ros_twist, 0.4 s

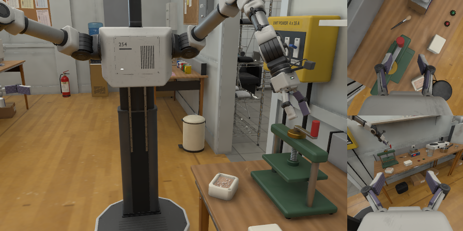R 628 -366 389, 39 92 -7, 91 -40 -9, 96. L 712 465 322, 51 24 -83, 44 -90 1, 63. Camera 1516 -61 594, -94 16 -30, 16 99 0

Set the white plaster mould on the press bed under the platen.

right_twist: {linear: {x: 0.005, y: 0.002, z: 0.000}, angular: {x: 0.00, y: 0.00, z: 0.00}}
right_gripper: {position: 0.096}
left_twist: {linear: {x: -0.081, y: -0.120, z: -0.076}, angular: {x: -0.13, y: 0.01, z: -0.71}}
left_gripper: {position: 0.079}
